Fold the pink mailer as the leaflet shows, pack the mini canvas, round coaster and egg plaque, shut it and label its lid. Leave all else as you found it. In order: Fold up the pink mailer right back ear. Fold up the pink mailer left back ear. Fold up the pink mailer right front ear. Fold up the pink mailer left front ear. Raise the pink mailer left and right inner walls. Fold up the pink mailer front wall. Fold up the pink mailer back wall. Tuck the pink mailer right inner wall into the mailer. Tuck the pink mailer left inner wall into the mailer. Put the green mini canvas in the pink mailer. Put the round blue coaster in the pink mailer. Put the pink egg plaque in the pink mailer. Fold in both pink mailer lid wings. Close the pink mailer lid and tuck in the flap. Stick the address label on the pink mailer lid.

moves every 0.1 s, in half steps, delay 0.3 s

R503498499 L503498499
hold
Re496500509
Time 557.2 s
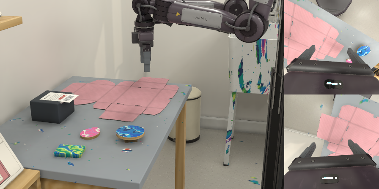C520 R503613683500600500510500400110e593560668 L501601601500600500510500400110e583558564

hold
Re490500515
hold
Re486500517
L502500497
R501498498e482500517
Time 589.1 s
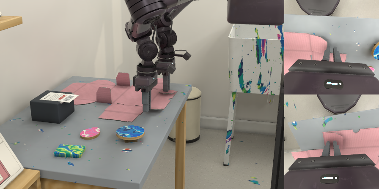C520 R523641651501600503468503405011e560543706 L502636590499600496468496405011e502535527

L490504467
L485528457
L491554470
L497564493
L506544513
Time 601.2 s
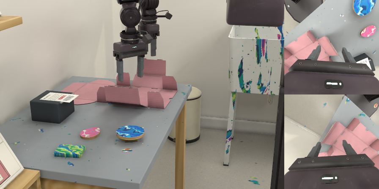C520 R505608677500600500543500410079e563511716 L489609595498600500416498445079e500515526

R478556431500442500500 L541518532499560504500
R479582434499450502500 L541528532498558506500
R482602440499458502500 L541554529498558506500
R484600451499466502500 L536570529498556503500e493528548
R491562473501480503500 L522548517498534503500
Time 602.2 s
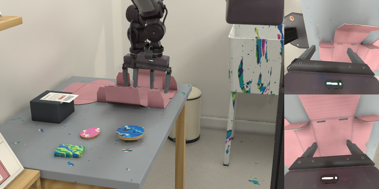C520 R495635649500600500595500468100e542524689 L506624609491600502406491532108e496520544

hold
R503500502
hold
hold
hold
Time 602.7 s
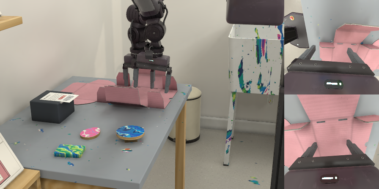C520 R495635649500600500595500468100e542524690 L506624609491600503406491532108e496520544

R504518501e493506486 L504522501
R507534500500498500500e494518484 L506544502
R507532500 L507552500
R503520502 L507548500
R502516501500500500500 L504528501
R503516499 L502508501
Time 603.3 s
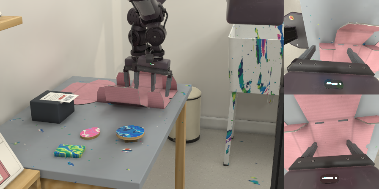C520 R496639649500600500595500468100e542526688 L507629609491600503406491532108e496523545

R503522499 L491500503501500498500
R503528499 L478498507
L475486510
L478476507
L476470508
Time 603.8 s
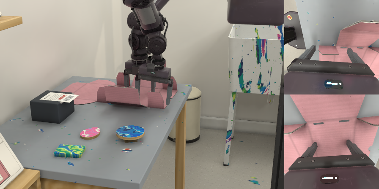C520 R496642650500600500595500469101e541528687 L507636609492600503406491532108e497527547

L470466509e498476503
L463468512e497472505
L460472514
L454478515
R497502501500500500500 L509508497500500500500
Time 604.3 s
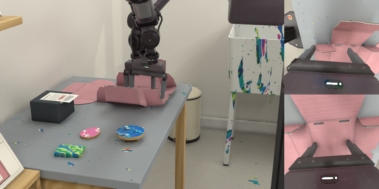C520 R496642650500600500595500468101e541528687 L502631611493600503406492532109e496523547

hold
R500502500
hold
hold
hold
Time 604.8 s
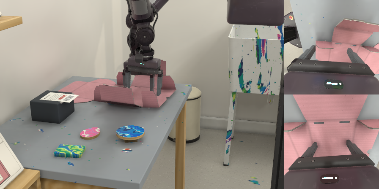C520 R494642650500600500595500468100e541528687 L499628612495600502405494532108e496522547

R504506501500500500460 L519504489501506503500
R504512501500500500460 L532512480501512506500
R504518501500500500460 L521522483501510506500
R504524501500500500460 L502528494
R504524501500500500460 L486520503
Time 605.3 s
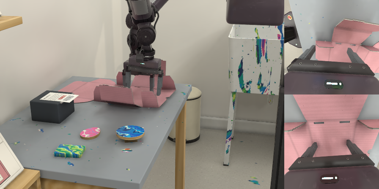C520 R494642650500600500595500468100e541528687 L499628612493600503406493532108e496522546

R507526500500500500460 L481510507
R507526500500500500460 L480502508e499496509
R507524500500500500460 L485498509e498492513
R506526502500500500466 L486494507
L484490506
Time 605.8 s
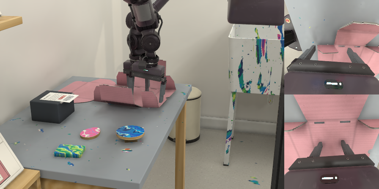C520 R494642649500600500595500468064e541528686 L501633609491599504408490538108e497524545

L484486506500500500500
L483484508
L486490507
L490496505
hold
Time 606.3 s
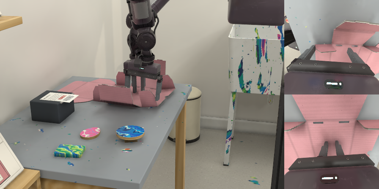C520 R494642649500600500595500468024e541528686 L498631610492600503408491538109e496522547

hold
R503518502 L512508493
R503510502 L528514487501502503500
R501500503500506500500 L527512489
R497492501500514500540 L514504493
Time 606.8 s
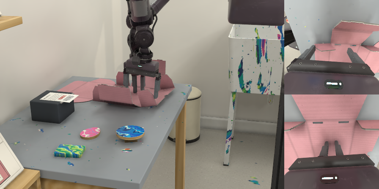C520 R494642649500600500595500468021e541528686 L497630611492600503408492538109e496522547

R497490501500512500540
R503492499499504502540
R504496501499500502540
R503498499502500501540
R502498501500500500540 L502500501
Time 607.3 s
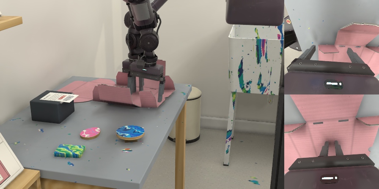C520 R493641649501600500592499461027e541528687 L500633609491600503408491539108e496523545

R502498501500500500537
hold
hold
R503500499
hold
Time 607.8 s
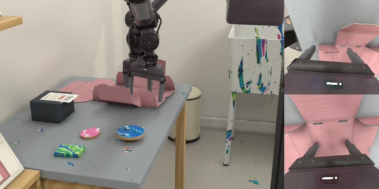C520 R494641650500600500592500461099e542528688 L501632609491600503408491539108e496523545

R503506499
R503510499
R503514499
R503514499
R503520499 L495502504
R503526499 L484502506
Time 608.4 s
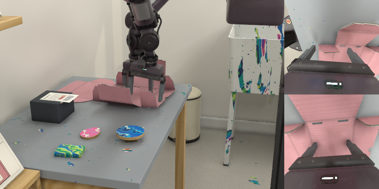C520 R494642649500600500592500461100e542529687 L501632609491600503408491539108e496523545

L480502508
L477500509
L480494508
L480486508
R504526501 L475482510502500501500
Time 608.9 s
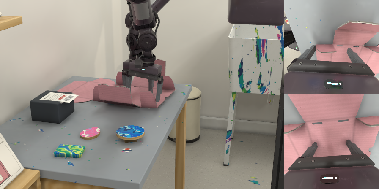C520 R494642649500600500592500461100e541529686 L498633610491600503408490539108e496523546

L471480512
L467478514
L469480515
L476488511
hold
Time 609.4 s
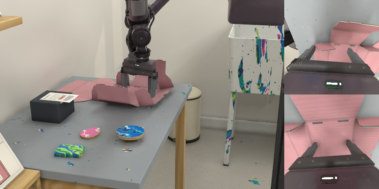C520 R493642649500600500592500460100e541530686 L494629612493600503408492539109e496522547

L490502505
hold
hold
R507530500 L490502505
R507534500 L487502506
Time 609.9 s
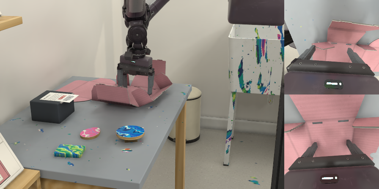C520 R493642649500600500592500460100e541530686 L491626613494600503408493539109e496520547

L483504508
L480504508503502507500
L473500511e499494504
L466496511502502504500e499488509
L462498514502502504500
L462500514503502507500
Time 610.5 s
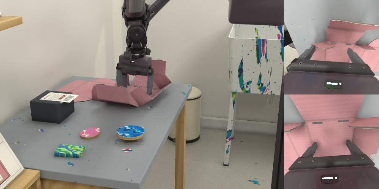C520 R493642649500600500592500460100e541530686 L490626613493600503409493540109e496520548

L461504515503502507500
L461508515
L465510513
L472512510
L478514507
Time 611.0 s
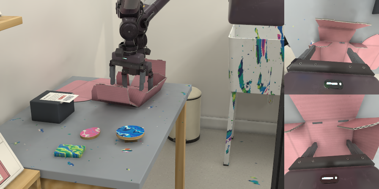C520 R493642649500600500592500460100e541530686 L483624617494600503409493541109e496518552

L485514505
hold
hold
R504492501500502500480e501488506
R504450501500504500460e502462518
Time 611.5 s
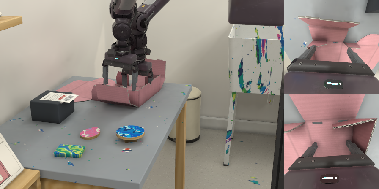C520 R493642649500600500592500460100e541530686 L477625619493600503409493541108e496519555

R512410496e509444534
R533400486500502500460e512444537
R560428475500500500460e512458529
R575464466500500500460
R569500468500500500473
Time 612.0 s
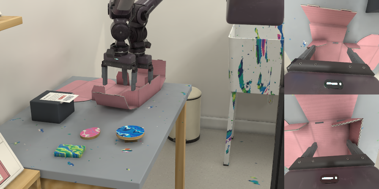C520 R494632649500600500591500459096e542523690 L476625620495600503409494541109e496519555

R550526478500500500460 L498510499
R521550490
R497568501
R487568506
R487558506
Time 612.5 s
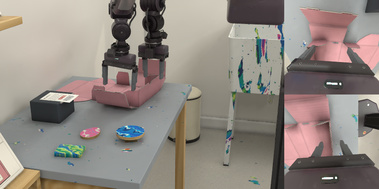C520 R510625642499600500591501458049e545519696 L476625620494600503409493541108e496519555

R493540503500500500500
R499524502
R500518500
R500516500e495506490
R500522500
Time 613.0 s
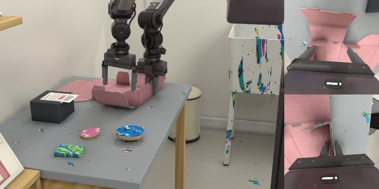C520 R508640643500600500591500458020e544529692 L476625620494600503409493541108e496519555

R500528500
R500532500
R502536501
hold
hold
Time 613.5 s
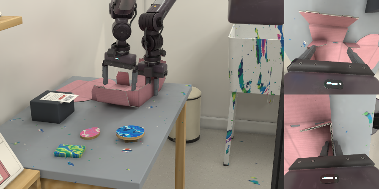C520 R508642643499600500591501458019e544529691 L477625620493600503409492542108e496519555

R503534499 L486500503
R503532499 L472488510501500503500
L448482521498500496500e503490540
R500530500 L436482528493500486500e511494579
L435492529492500483500e521506600
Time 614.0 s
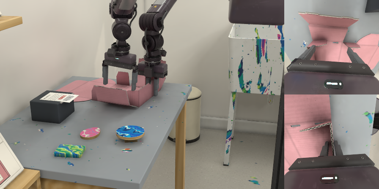C520 R508642643498600501591502458020e544529691 L476625620493600503409493542109e496519556

L452526521494500484500e531536602
L471554512495500490500
L484564506498500496500
L496558499500500500500
L508534491
